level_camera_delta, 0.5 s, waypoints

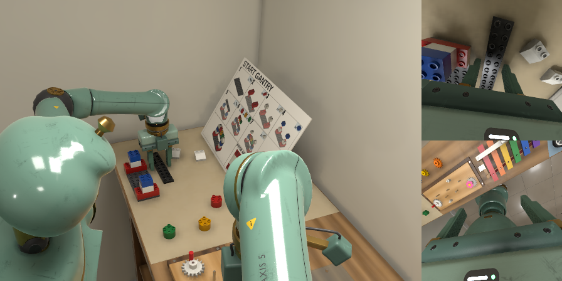R 62 503 366, 0 100 0, 10 0 -99, 110. L -147 806 1119, 1 100 0, 92 -1 39, 43. Base. Camera 821, 1 54 84, 100 -1 0

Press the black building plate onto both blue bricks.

R500500500 L499500500500500500457 B500500500
